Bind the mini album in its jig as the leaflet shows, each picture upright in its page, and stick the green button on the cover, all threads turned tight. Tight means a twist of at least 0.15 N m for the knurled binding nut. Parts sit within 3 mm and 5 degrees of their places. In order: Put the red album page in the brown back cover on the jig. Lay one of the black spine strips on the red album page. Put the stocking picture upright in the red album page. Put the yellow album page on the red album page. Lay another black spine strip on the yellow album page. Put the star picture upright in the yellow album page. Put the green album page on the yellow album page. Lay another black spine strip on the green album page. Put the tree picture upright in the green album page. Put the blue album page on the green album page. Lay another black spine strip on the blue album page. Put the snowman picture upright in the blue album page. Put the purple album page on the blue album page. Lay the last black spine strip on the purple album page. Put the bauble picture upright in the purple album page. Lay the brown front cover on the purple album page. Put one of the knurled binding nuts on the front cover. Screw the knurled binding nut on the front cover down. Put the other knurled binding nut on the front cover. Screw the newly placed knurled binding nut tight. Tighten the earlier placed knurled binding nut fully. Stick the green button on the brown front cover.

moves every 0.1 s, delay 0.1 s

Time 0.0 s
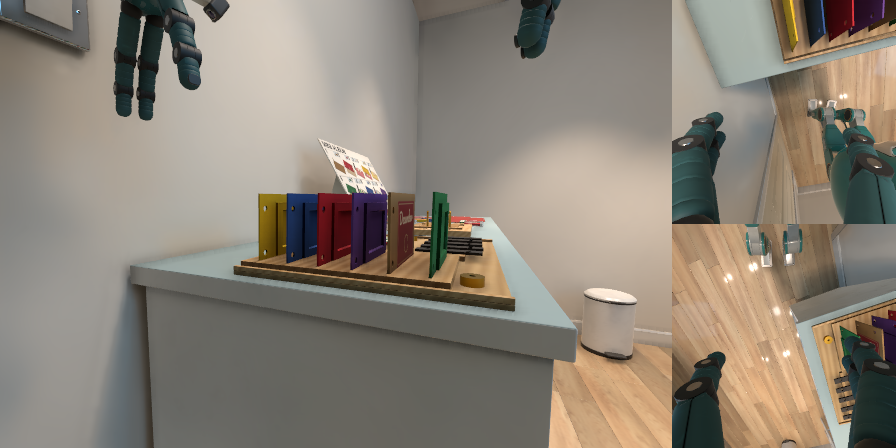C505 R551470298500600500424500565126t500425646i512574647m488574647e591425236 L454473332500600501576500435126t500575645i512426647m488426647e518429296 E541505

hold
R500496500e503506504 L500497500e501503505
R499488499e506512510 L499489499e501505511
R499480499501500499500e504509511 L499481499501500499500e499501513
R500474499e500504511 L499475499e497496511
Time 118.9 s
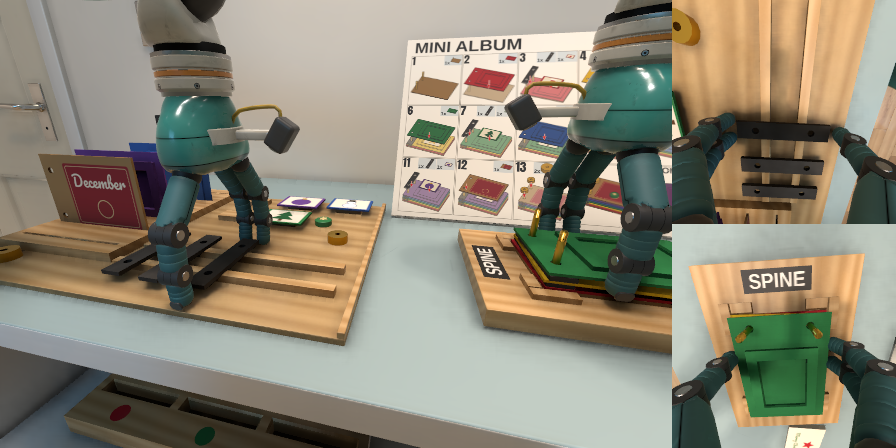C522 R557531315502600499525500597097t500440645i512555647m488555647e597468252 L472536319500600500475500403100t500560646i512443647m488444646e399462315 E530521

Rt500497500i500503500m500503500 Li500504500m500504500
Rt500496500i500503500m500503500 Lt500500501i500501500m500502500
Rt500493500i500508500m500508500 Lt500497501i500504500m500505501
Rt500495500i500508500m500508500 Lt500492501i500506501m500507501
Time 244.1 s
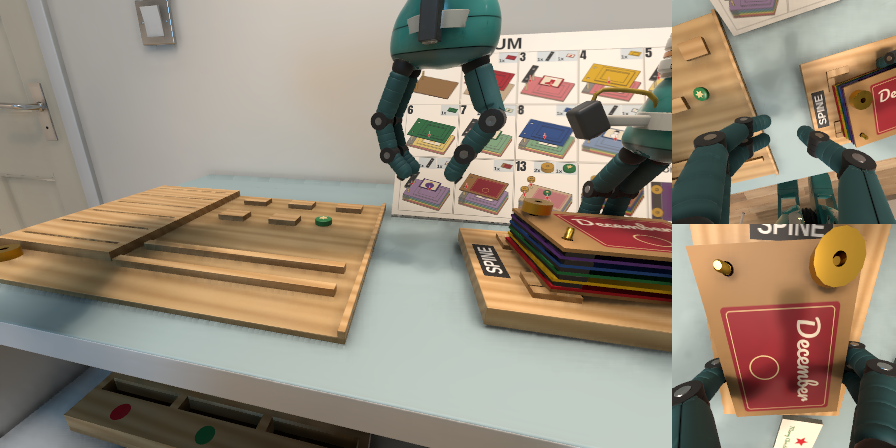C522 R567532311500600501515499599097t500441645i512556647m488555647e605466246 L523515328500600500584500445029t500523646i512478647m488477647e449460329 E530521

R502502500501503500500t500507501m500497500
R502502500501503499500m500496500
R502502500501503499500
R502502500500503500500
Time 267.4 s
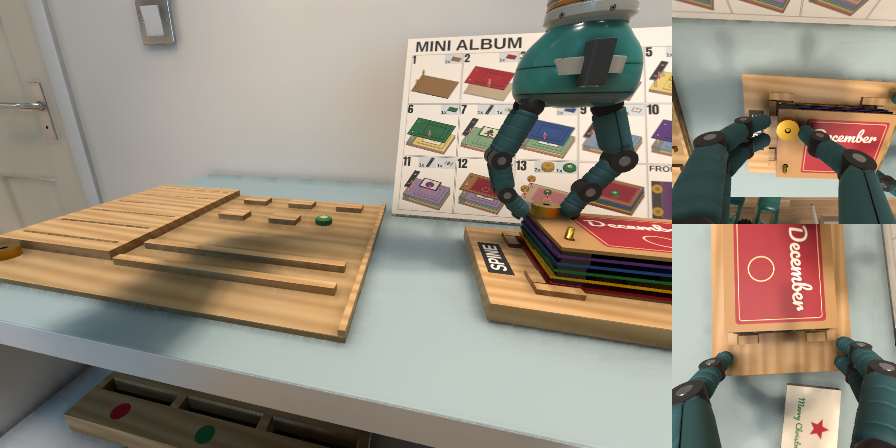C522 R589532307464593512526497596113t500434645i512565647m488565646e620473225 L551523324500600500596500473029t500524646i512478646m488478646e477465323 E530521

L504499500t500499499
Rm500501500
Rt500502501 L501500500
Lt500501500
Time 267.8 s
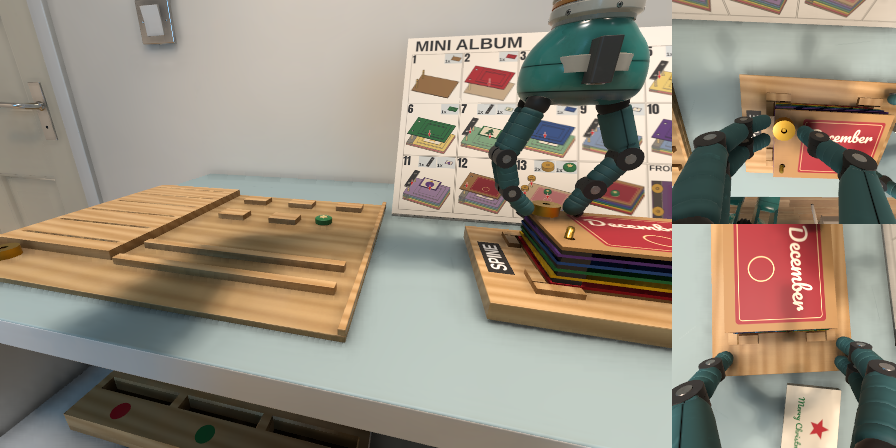C522 R589532307464593512526497596114t500434646i512565647m488566646e620472225 L552523324500600500596500473029t500523645i512478646m488478646e478464322 E530521

Rt500501501
Rm500499500
hold
Lt500497500i500504500m500504500
Rt500501500
Lt500496500i500505500m500504500
Lt500496500i500505500m500505500
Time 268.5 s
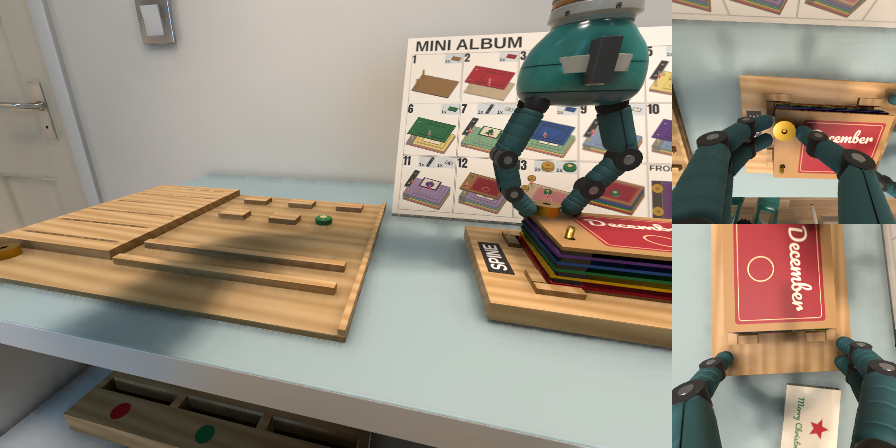C522 R589532307464593512526497596113t500434646i512565647m488565646e620472225 L552523324500600500596500473023t500521645i512481646m488481646e478465322 E530521

Li500505500
Lt500501500i500505500m500505500
Li500499500m500505500
Li500499499m500505500
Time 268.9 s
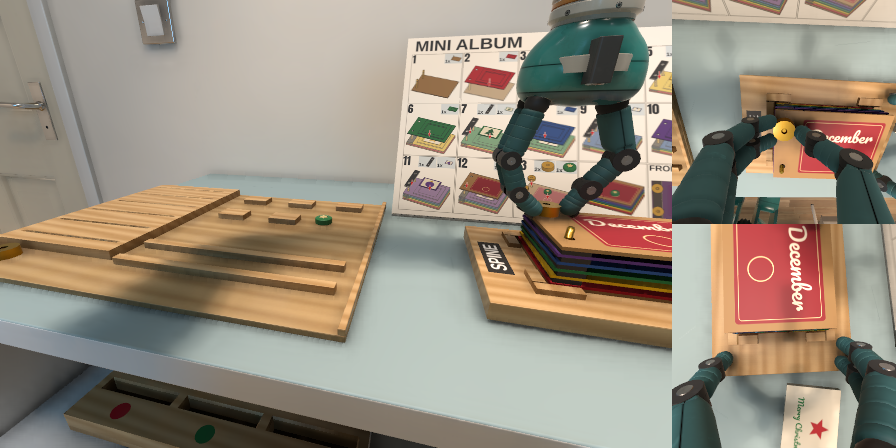C522 R589532307464593512526497596113t500434646i512565647m488565646e620472225 L552523324500600500596500473019t500521645i512484647m488486646e478465322 E530521

Lm500505500
Lt500498499i500504499m500501499
L501500500500503500500t500497499m500502498
Rt500501500 L501500500500523500500
L501500500500544500500m500502499
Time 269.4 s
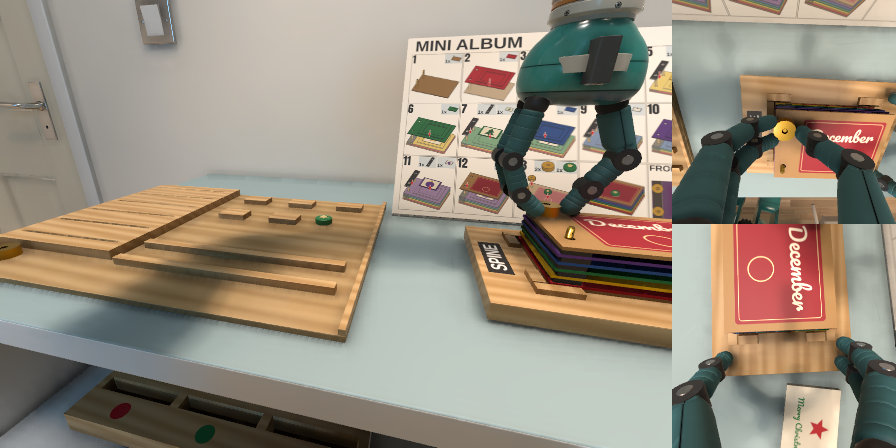C522 R589532307464593512526497596113t500434646i512565647m488565646e620472225 L552523324500600500596500471018t500521645i512484646m488487646e478465322 E530521

L501500500501553500500i500504499
L501500500501555500500t500498500i500505499e500498499
L501501500501556500500
L501501500501555500500t500497499i500506498m500502499
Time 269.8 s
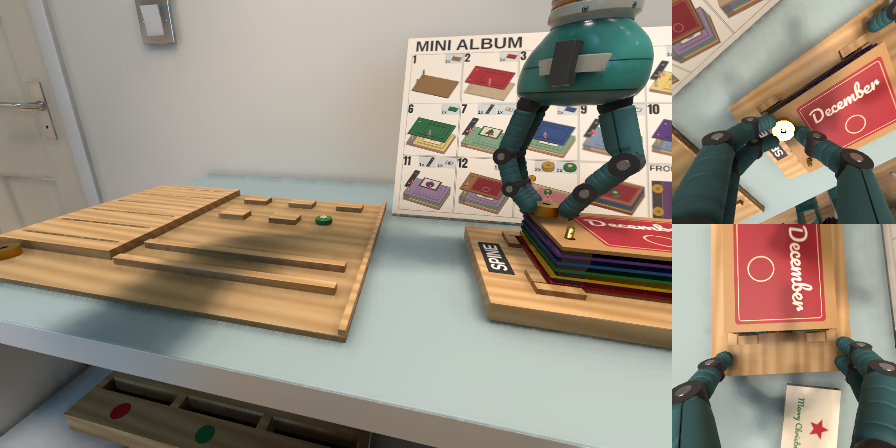C521 R585527309464593512526497597113t500434645i512565647m488565646e616468227 L548518326500600500552500414017t500519645i512484647m488488646e474460324 E530521

L501501500501555500500m500503499
L501500500501556500500
L501500499501556500500e500498500
L501500499501555501500m500502500
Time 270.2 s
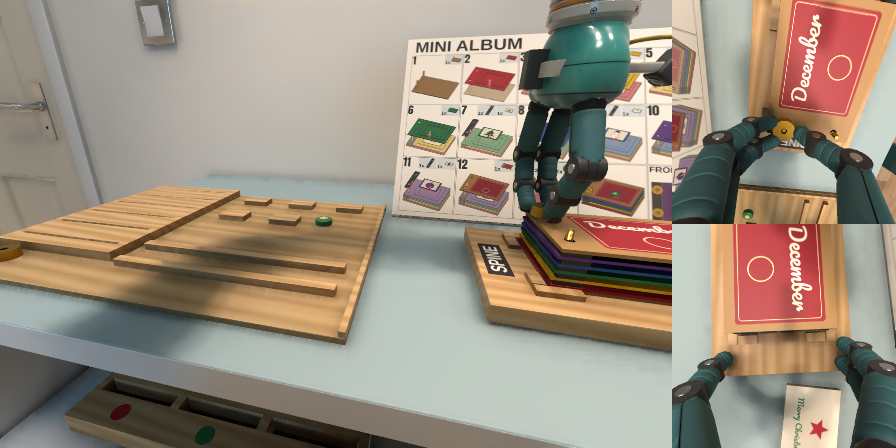C521 R585527309464593512526497597114t500434645i512565647m488565646e616468227 L548519326500600501461501408016t500519645i512485647m488488646e474461324 E530521

L501500499501555501500
L500501499500556500500
Rt500502501 L500500499500556500500e499499501
L500500499501555501500i500506498
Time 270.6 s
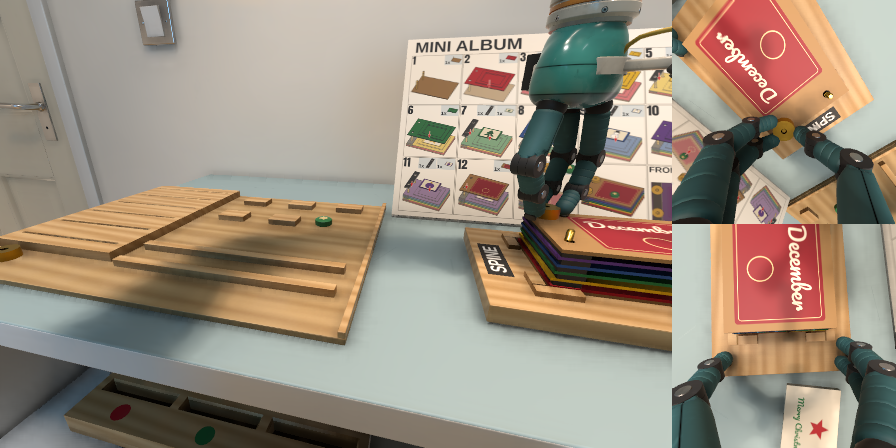C522 R589532307464593512526497596114t500434645i512565647m488565646e620473225 L552523324501600500406501467016t500519645i512485647m488488646e477466322 E530521

L500500499501555501500
L500501499500556500500
L500501499500556500500e500499500
L499500499501555501500
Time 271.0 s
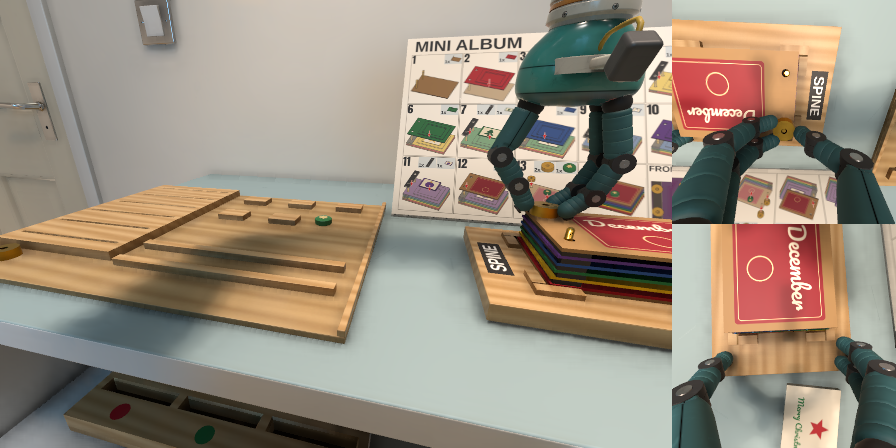C522 R589532307464593512526497596114t500434645i512565647m488565646e620473225 L552523324501600500412501548016t500519645i512485646m488488646e478466322 E530521

L499500499501555501500
L499501500501556500500
L499501500501556500500
L499500500501555501500e500497500
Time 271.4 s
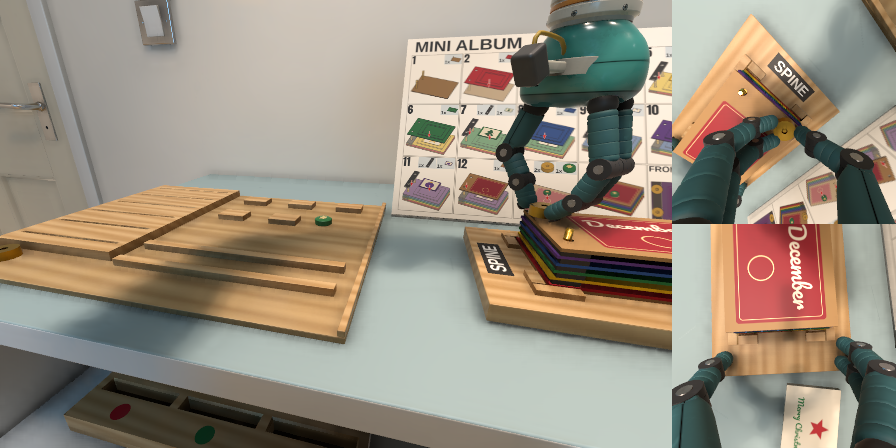C522 R589532307464593512526497596113t500434645i512565647m488565646e620473225 L552523324501600500467500594016t500520645i512485646m488488646e478466322 E530521

L500500500501555501500
L500500501501555500500
L500500501501555500500
L500500501501555500500
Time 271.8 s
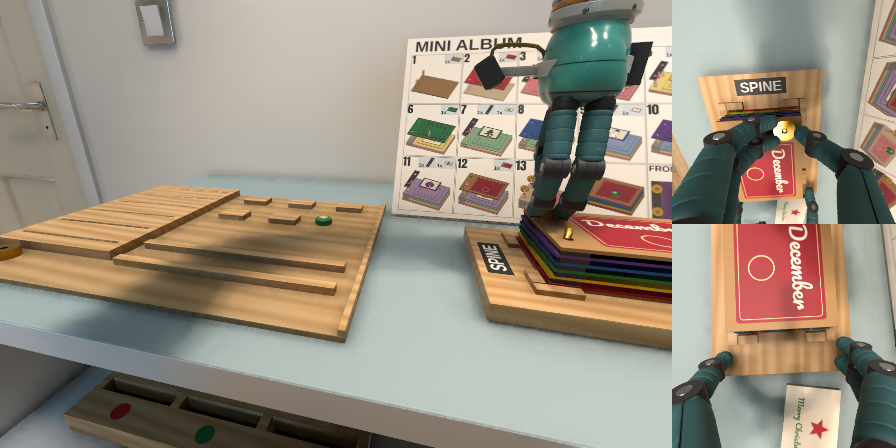C522 R589532307464593512526497596113t500434645i512565647m488565646e620473225 L552523324500600500556500583016t500520645i512486646m488489646e478466322 E530521

L500500500501556500500e500497500
L501500500501552500500
L501500500501532500500
Lm500501500
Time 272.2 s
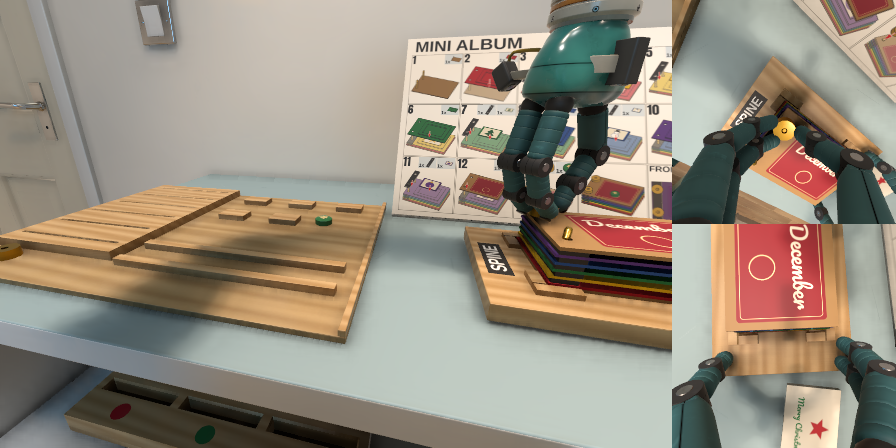C522 R589532307464593512526497596113t500434646i512565647m488565646e620473225 L552523324500600500597500526016t500520645i512485646m488489646e478466322 E530521

L501500501500502500500i500505498
Lt500498500i500504499m500499500
Rt500501501 Lm500501500
Li500505498
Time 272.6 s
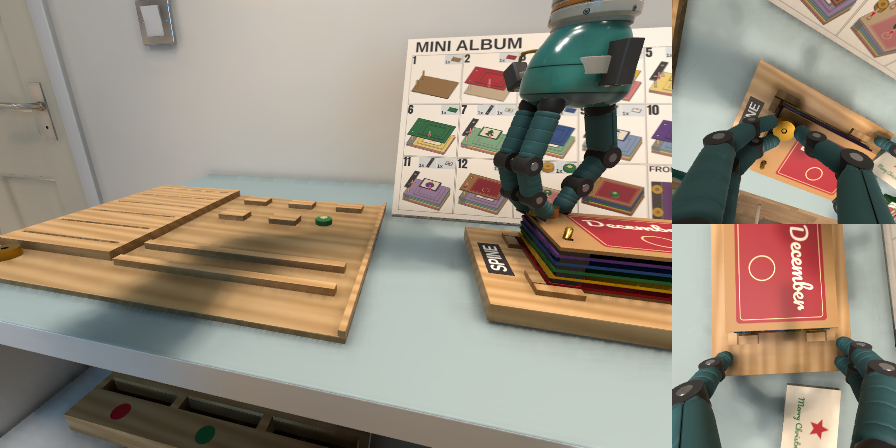C522 R589532307464593512526497596113t500434646i512565647m488565646e620473225 L552523324500600500599500516016t500519645i512485647m488488647e478466322 E530521

L500500500i500504498
L500500500500499500500t500499500i500501500m500501500
L501500500500498500500t500501500i500499500m500499500
L501500500500496500500t500502500i500498500m500497500
Rt500501500 L500500500500491500500t500504500i500497500m500496500
L500501501499473500500t500505500i500496500m500495500
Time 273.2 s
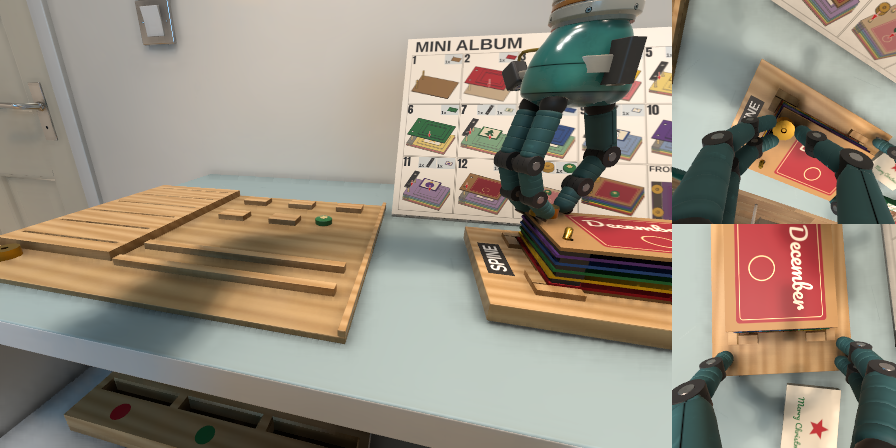C522 R589532307464593512526497596113t500434646i512565647m488565646e620473225 L552523324500600500598500521020t500521645i512483647m488486647e478466322 E530521

L500501501499455500500t500501500i500496500
L500500500499447500500i500496500m500493500e500498500
L500500500499446500500t500499500
L500500500499446500500
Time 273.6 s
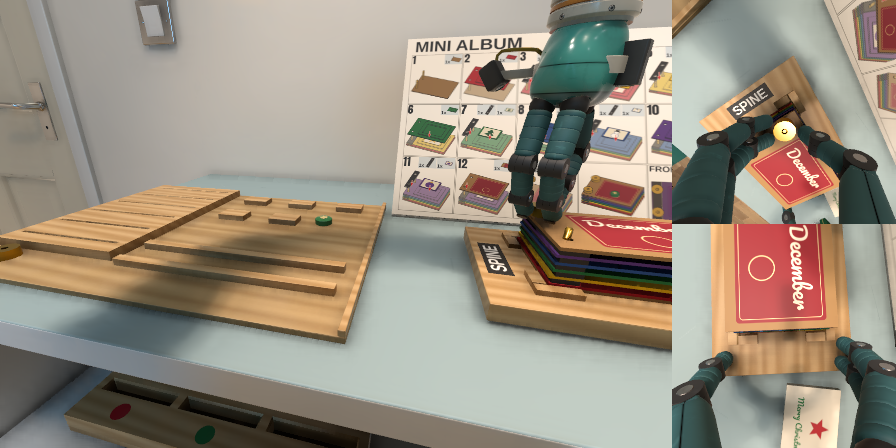C522 R589532307464593512526497596113t500434646i512565647m488565646e620473225 L552523324500600500564500577027t500523645i512479647m488480647e478466322 E530521

L500501500499445500500e500499500
L500500500499445500500
Rt500501500 L500500500499445500500
Rt500501500 L500501500499445500500
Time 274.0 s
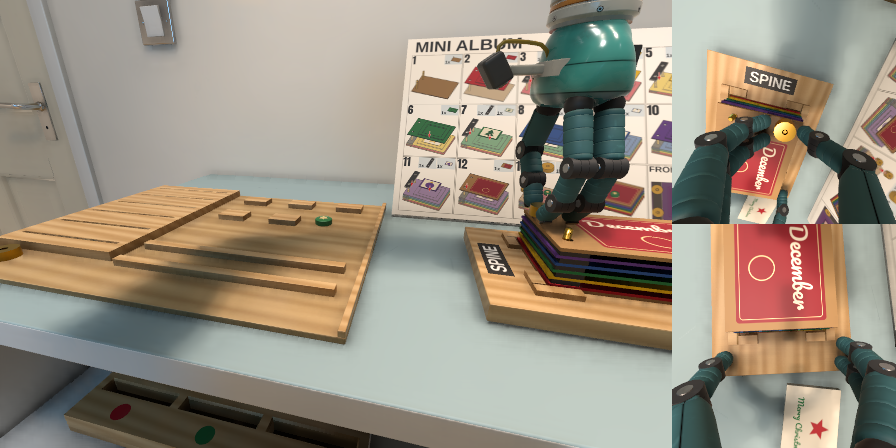C522 R589532307464593512526497596113t500434646i512565647m488565646e620473225 L552523324500600500487500599029t500523645i512478647m488477647e478466322 E530521

Rt500501500 L500500500499446500500e500498500
Rt500500501 L500500500499446500500
L500500500499445500500
L500501500499445500500e500499500
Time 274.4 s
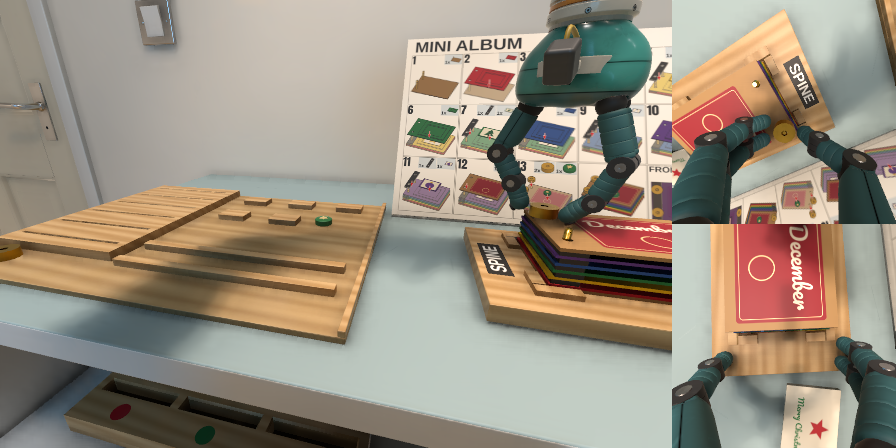C522 R589532307464593513526497596114t500434646i512565647m488565646e620473225 L552523324500600500418500558029t500523645i512478647m488477647e478466322 E530521

L500500500499445500500
Rt500501500 L500500500499445500500
L500501500499445500500
L501500500499445500500e500498500
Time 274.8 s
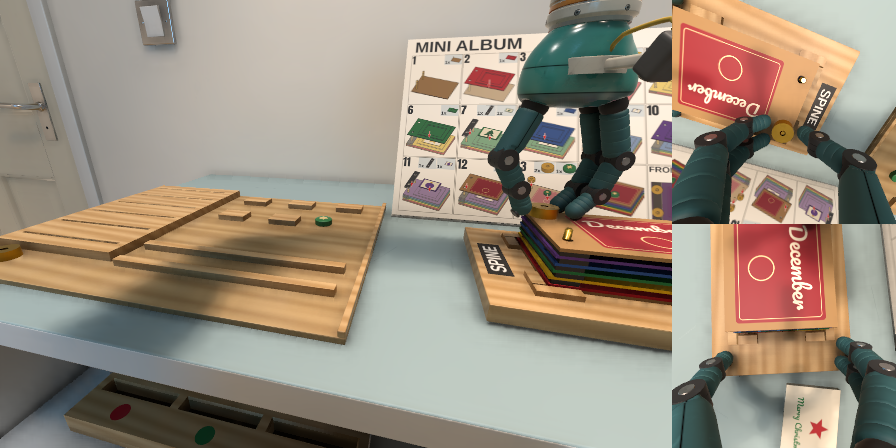C522 R589532307464593512526497596114t500434646i512565647m488565646e619473225 L552523324500600500402500479029t500523645i512478647m488477647e478466322 E530521

L501500500499445500500
L501500500499446500500
L501500500499446500500e499499500
L500500500499445500500
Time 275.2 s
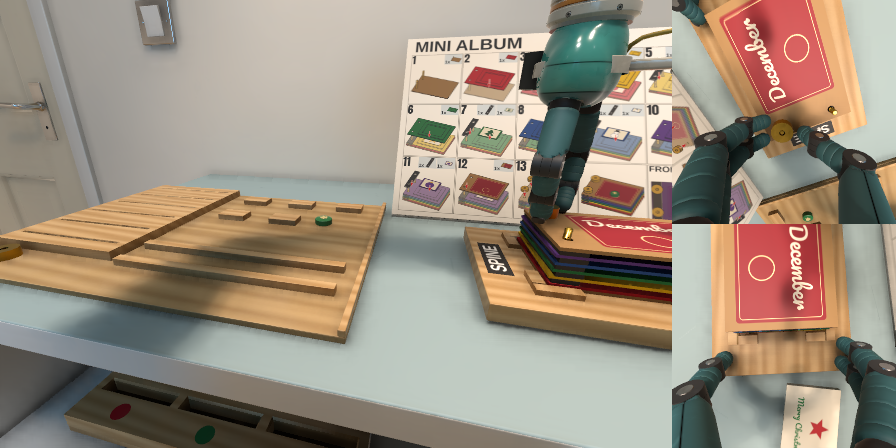C522 R589532307464593512526497596114t500434646i512565647m488565646e620473225 L552523324500600500441500419029t500523645i512478647m488477647e478466322 E530521

L500500500500445500500
Rt500500499 L501500500500445500500e500498500
L501500500499445500500
L500500501499445500500
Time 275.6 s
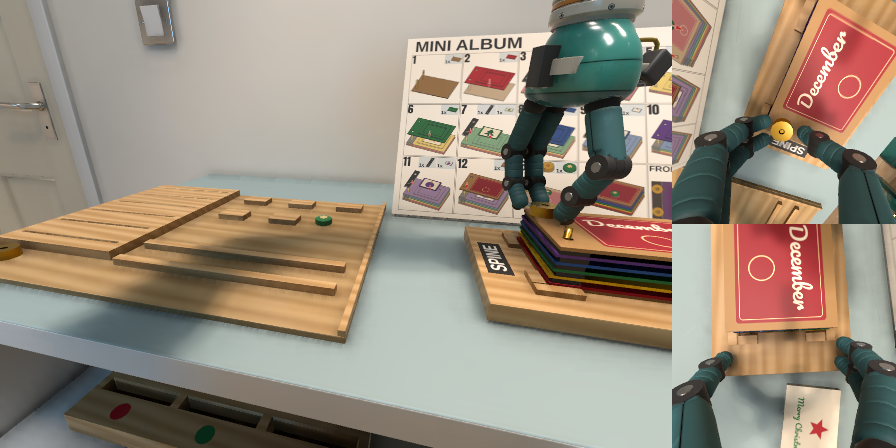C522 R589532307464593512526497596114t500434645i512565647m488565646e620473225 L552523324500600500530500404029t500523645i512478647m488477647e478465322 E530521

L501500501499445500500
Rt500500501 L501501500499446500500e500498499
L500501500499449500500
L500500501500468500500
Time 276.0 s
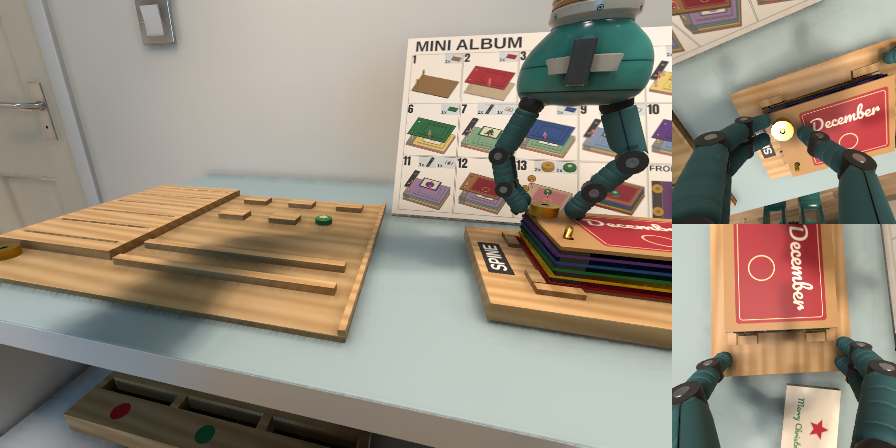C522 R589532307465593513526497596114t500433645i512565647m488565646e620472225 L552523324500600500585500448029t500523645i512478647m488477647e478465322 E530521

Rt500501501 L500501500500489500500
hold
hold
Lt500496500i500505500m500505500
Lt500495500m500506500
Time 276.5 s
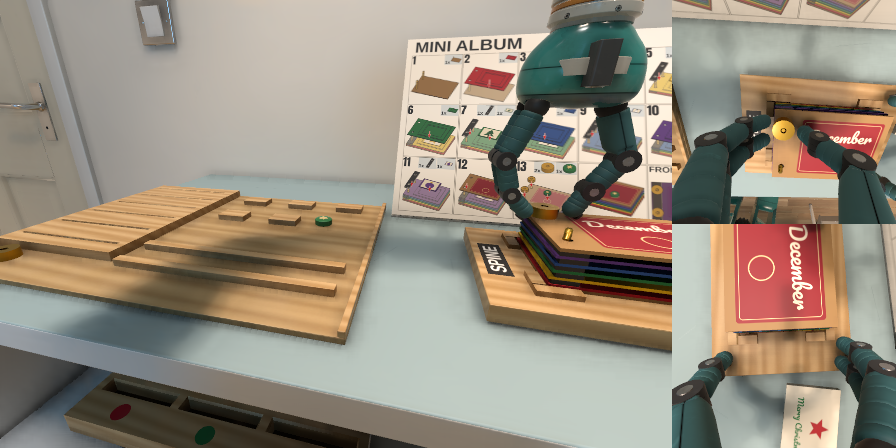C522 R589532307464593512526497596114t500434646i512565647m488565646e620473225 L552523324500600500597500474029t500523645i512478647m488477647e478465322 E530521

Li500506500m500506500
Lt500495500i500506500m500506500
Lt500501500i500506500m500506500
Lt500501500i500501500m500506500
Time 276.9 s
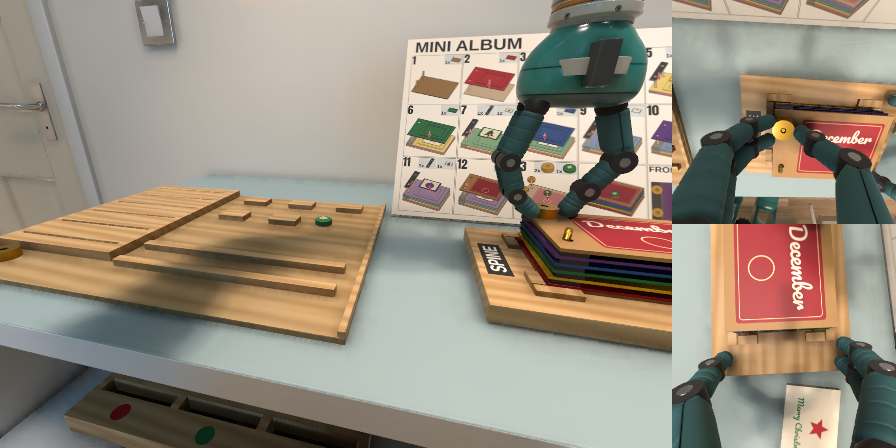C522 R589532307464593512526497596114t500434646i512565647m488565646e619473225 L552523324500600500597500474019t500519646i512483647m488484647e478465322 E530521

Li500500499m500503500
Lt500494498i500504498m500502498
Rt500501500 L501500500500504500500t500493498i500505498
L501500500501523500500
